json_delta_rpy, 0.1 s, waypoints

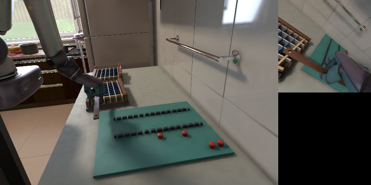R 375 70 111, 3 0 -100, 100 1 3, 7, tips 15 30 125, 16 60 125, 7 43 71, -10 40 63, -20 35 60. Base. Camera 490 -651 437, 10 91 -40, 99 -13 -6

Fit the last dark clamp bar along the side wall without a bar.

{"arm": {"position": {"x": -19.0, "y": 83.3, "z": 0.0}, "rotation": {"roll": -0.3, "pitch": 0.2, "yaw": -0.5}, "grip": 0.00, "thumb": {"thumb_x": 1.0, "thumb_y": 10.1, "thumb_z": -2.4}, "index": {"index_x": 1.5, "index_y": -9.7, "index_z": -3.2}, "middle": {"middle_x": -0.1, "middle_y": 0.9, "middle_z": 0.8}, "ring": {"ring_x": -0.1, "ring_y": 1.1, "ring_z": 0.7}, "little": {"little_x": 0.1, "little_y": 0.8, "little_z": -0.4}}, "base": {"forward": 0.4, "left": -0.2, "turn_left": 0.0}}
